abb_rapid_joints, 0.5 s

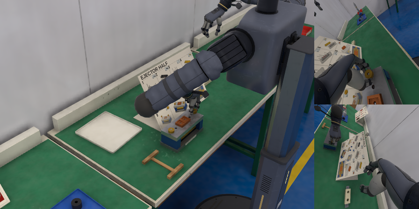R joints 45 79 -45 103 108 -64 -45, 470 -352 349, 0 1 -100, 49 87 1, 39, tips 15 20 124, 24 74 126, 6 74 125, -10 40 66, -22 39 60. L joints 45 36 -94 111 41 -39 6, 328 -3 108, -1 -2 -100, -20 98 -2, 21, tips 15 -26 124, 25 -64 126, 6 -62 125, -10 -43 56, -22 -42 51. Torso joints 880. Base. Camera -440 1203 1115, 53 -64 -57, -77 -64 0
T_ROB_R: MoveAbsJ [44.9,78.8,-45.2,103.4,108.3,-63.8,-45.2], vmax, fine, tool0;
T_ROB_R: g_MoveTo 39.1;
T_ROB_R: Set_thumb [15.2,19.9,124.2];
T_ROB_R: Set_index [23.9,74.1,125.6];
T_ROB_R: Set_middle [6.0,73.8,125.1];
T_ROB_R: Set_ring [-9.7,40.0,66.0];
T_ROB_R: Set_little [-21.6,38.8,59.6];
T_ROB_L: MoveAbsJ [45.2,35.8,-93.7,111.4,41.3,-39.3,5.7], vmax, fine, tool0;
T_ROB_L: g_MoveTo 21.3;
T_ROB_L: Set_thumb [14.8,-26.4,124.2];
T_ROB_L: Set_index [24.6,-63.8,126.0];
T_ROB_L: Set_middle [6.0,-61.7,124.9];
T_ROB_L: Set_ring [-9.9,-43.4,55.5];
T_ROB_L: Set_little [-21.8,-41.7,51.0];
Set_torso [879.7];
Set_base [0.0,0.0,0.0];

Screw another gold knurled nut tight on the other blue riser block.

T_ROB_R: MoveAbsJ [45.1,78.8,-45.2,103.5,108.2,-64.0,-44.9], vmax, fine, tool0;
T_ROB_R: g_MoveTo 39.0;
T_ROB_R: Set_thumb [15.0,19.6,124.2];
T_ROB_R: Set_index [24.4,74.2,125.6];
T_ROB_R: Set_ring [-9.8,39.9,65.8];
T_ROB_R: Set_little [-21.4,38.9,59.7];
T_ROB_L: MoveAbsJ [60.0,32.3,-107.3,105.2,72.8,-30.8,-27.4], vmax, fine, tool0;
T_ROB_L: g_MoveTo 6.6;
T_ROB_L: Set_thumb [16.0,-40.6,121.2];
T_ROB_L: Set_index [22.5,-51.6,122.2];
T_ROB_L: Set_middle [6.7,-58.6,123.8];
T_ROB_L: Set_ring [-10.0,-43.6,55.3];
T_ROB_L: Set_little [-21.4,-41.6,51.4];
Set_torso [878.8];
